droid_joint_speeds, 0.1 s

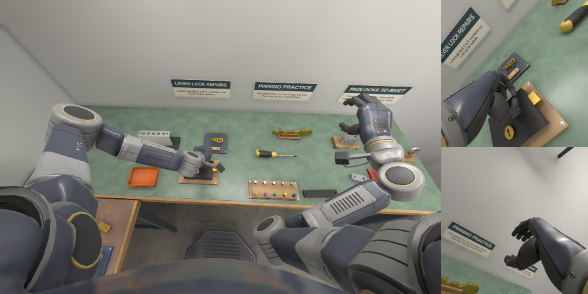R joints -38 17 89 123 50 -66 -53, 479 -358 354, 77 -4 -64, 64 -3 77, 50, tips 15 14 124, 21 79 126, 4 79 125, -12 80 122, -28 82 109. L joints 28 70 -134 93 12 -49 105, 452 84 35, 1 0 -100, -98 19 -1, 0, tips 17 -36 106, 20 -54 108, 7 -45 63, -10 -43 56, -22 -42 51. Torso joints 772. Base. Head 3 58. Camera 102 4 739, 53 3 -85, 5 -100 0

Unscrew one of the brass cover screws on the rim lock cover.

[-0.01, 0.00, 0.00, 0.00, 0.00, 0.00, 0.00, 0.48, 0.000, 0.000, 0.000, 0.000, 0.000, 0.000, 0.000, 0.000, 0.000, 0.000, 0.000, 0.000, 0.000, 0.000, 0.000, -0.42, -0.73, 0.92, -0.39, 0.39, -1.71, 0.81, 1.00, 0.000, 0.000, 0.000, 0.000, 0.000, 0.000, 0.000, 0.000, 0.000, 0.000, 0.000, 0.000, 0.000, 0.000, 0.000, 0.000, 0.000, 0.000, 0.00, 0.00, 0.00]
